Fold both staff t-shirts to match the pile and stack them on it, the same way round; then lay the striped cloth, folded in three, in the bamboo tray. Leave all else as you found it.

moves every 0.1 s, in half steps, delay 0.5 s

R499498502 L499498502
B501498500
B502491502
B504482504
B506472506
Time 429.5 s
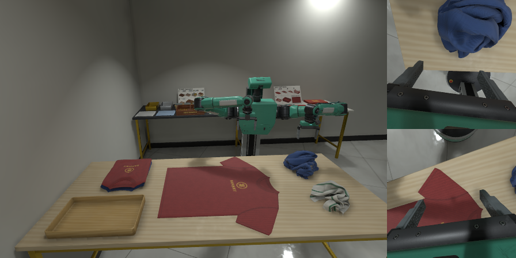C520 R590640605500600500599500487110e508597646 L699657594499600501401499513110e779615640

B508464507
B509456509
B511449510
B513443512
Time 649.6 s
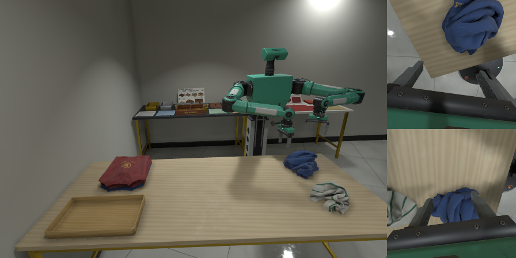C520 R643651560500600501477499597076e555586592 L709643587500600499412500548110e792587626

R526514482500462500500 L532490519e521490530
R525514484500464500500 L532490519e522490533
R527516484498464499500 L532490519e520490532
R531524486498462499500 L532490519
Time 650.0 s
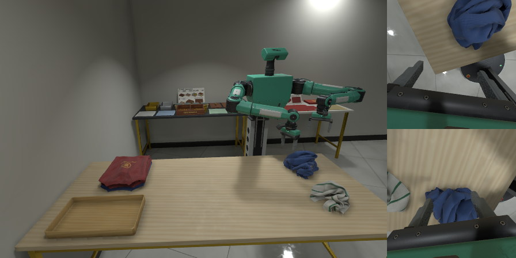C520 R648654557500600501455499589076e562586589 L715641590500600499412500548110e797586633

R535532487500462500500 L532490519
R543542487500462500500 L533490517
R547550488498462499500 L532490519
R549552488498464499500 L532490519
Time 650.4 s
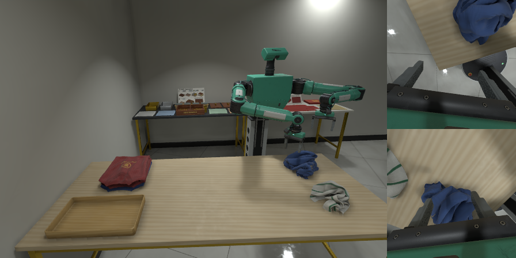C520 R654658552500600501430499572076e569588588 L723639594500600499412500548110e802584640

R546550490498466499500 L530490518
R528530495498478499500 L517494513
R508510500 L505496505
hold
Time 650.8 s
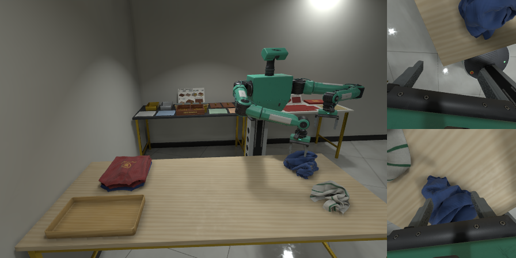C520 R661664549499600501415499553076e578591586 L729638597500600499412500548110e807583648

hold
hold
hold
R499510498500514500514
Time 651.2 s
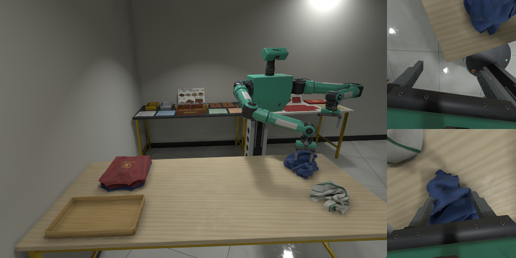C520 R671674547499600500405499532076e589597586 L736637600500600499412500548110e810582655

R498524493500528500500
R498532491500534500500
R498530491501534498500
R498530491501534498500
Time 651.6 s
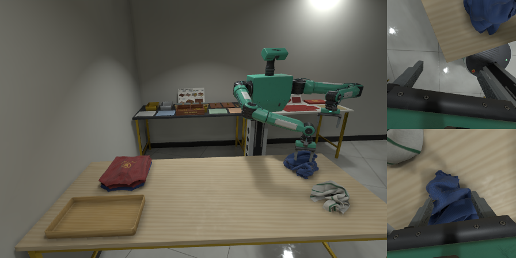C520 R671674547500600500405500532076e589597586 L736636600500600499412500548110e810582655

R498530491500532500500
R498534493500530500500
R497540495498524499500
R499548498498514499500
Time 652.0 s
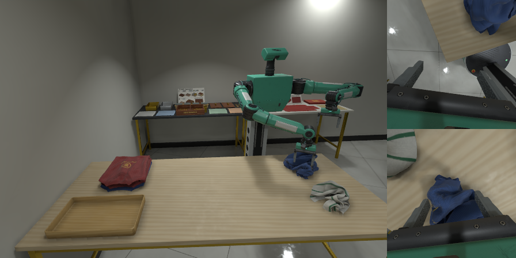C520 R671679545499600500413499549090e590599587 L736636600500600499412500548110e810582655

R498554499
R498556501
R498552501500500500500
R499532504
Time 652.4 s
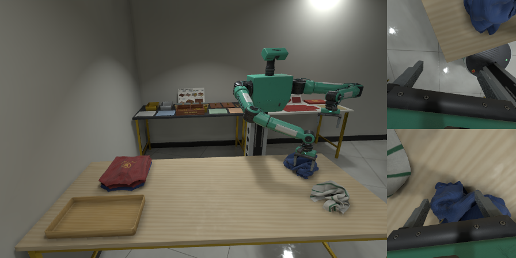C520 R671685543500600501424499565090e593604588 L736636600500600499412500548110e810582655

hold
R498498501
hold
hold
